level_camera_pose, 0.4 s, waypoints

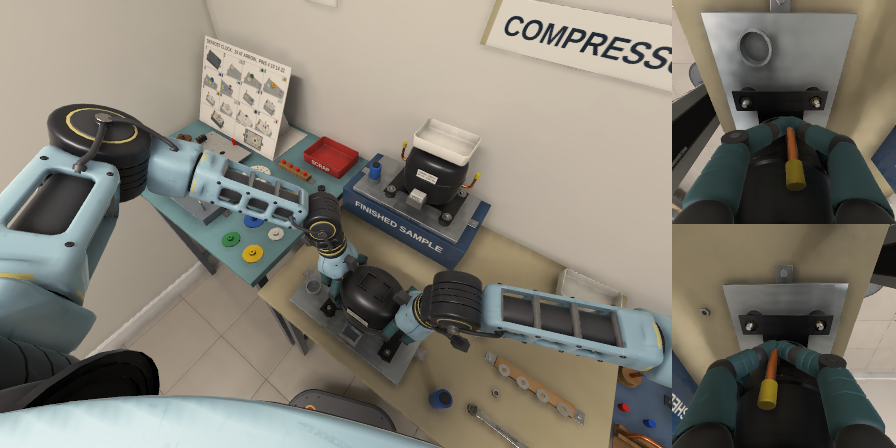R 135 588 174, -15 98 16, -61 3 -79, 0, tips 18 -11 129, 19 -3 127, -19 47 131, -19 -45 131. L 22 590 263, 21 97 -13, 60 -3 80, 0, tips 18 7 128, 19 2 127, -19 -50 133, -19 43 132. Base. Camera 1491, 0 81 59, 100 0 0
R534647293485598516439503421000t500500500i500500500m500500500r500500500 L505648316521597487560497580000t500500500i500500500m500500500r500500500 B500500500

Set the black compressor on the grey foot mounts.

R534646294486598516438504421000t501525483i500470471m500444483r500552485 L507646316521597489560496580000t500476484i500531470m500555487r500450484
